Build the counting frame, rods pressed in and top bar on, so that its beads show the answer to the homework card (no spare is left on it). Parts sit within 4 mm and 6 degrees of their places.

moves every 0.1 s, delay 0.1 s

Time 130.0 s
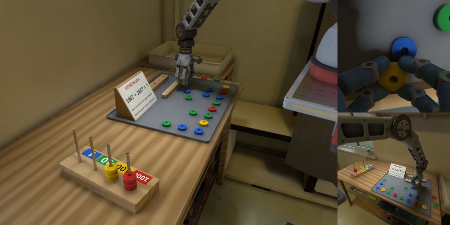C529 R520631566500600500446500416009t519488645i518513646m482510645r482486646e558503509

R481484449
R480485450
R480485450
R481485449
R481485449
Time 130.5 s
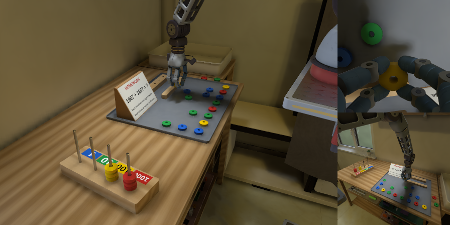C529 R510622540500600500446500416009t519488645i518513646m482510645r482487646e549485496

R481486449
R480486449
R481487449
R480487449
R481487449
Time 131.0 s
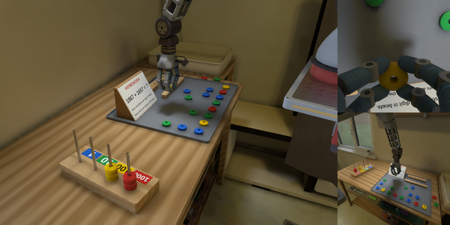C529 R500615512500600500446500416008t519489645i518513646m482510645r482487646e540472480

R481487449
R480488449
R480488448500500500500
R481488449
R481488449
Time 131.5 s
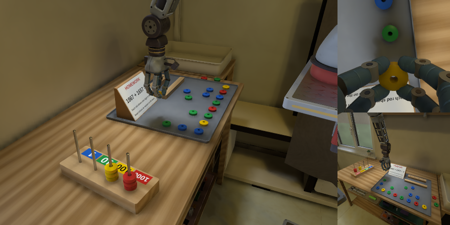C529 R489608485500600500446500416008t519489645i518513646m482510645r482487646e533464462

R480489449
R480489448
R480489449
R480489449
R480490449
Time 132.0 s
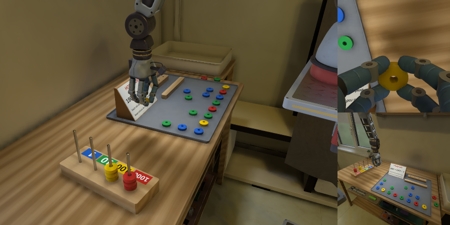C529 R479602457500600501446500416009t519488645i518513646m482511645r482487646e529460444

R480491448
R480491448
R480492448
R480492448
R481493448
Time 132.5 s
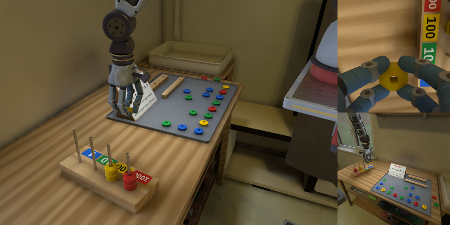C529 R468597430500600500446500416009t519488645i518513646m482511645r482487646e526460426

R481493449
R481494452
R485496461
R489498472
R494499485
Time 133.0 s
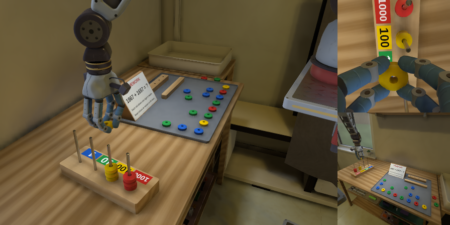C529 R459594404500600500446500416009t519488645i518513646m482511645r482487646e525463411

hold
hold
Rt499508496m500488495
R501501500
R506509496
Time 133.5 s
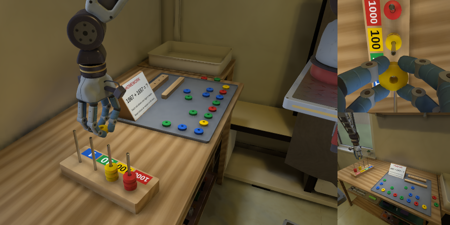C529 R457594400500600500446500416009t519488645i518513646m482511645r482487646e524464409

R512518492
R510520493
R504516498
R500513500
R499511500
